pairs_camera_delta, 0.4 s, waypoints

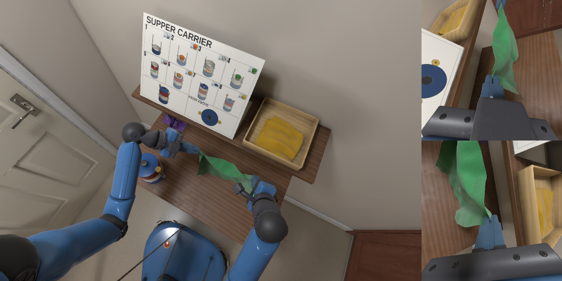R 155 136 708, 4 -32 95, 37 -87 -32, 2. L -58 34 760, 83 25 50, -40 89 22, 2. Base. Camera 1037, 2 -40 -92

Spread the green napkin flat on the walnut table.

R: position x=-7 y=-16 z=-19 rotation rx=-1.5 ry=+6.8 rz=+2.2 grip=+1 | L: position x=+7 y=+12 z=+21 rotation rx=-5.8 ry=+2.6 rz=+1.4 grip=+1 | base forward=+0 left=+0 turn_left=+0.0
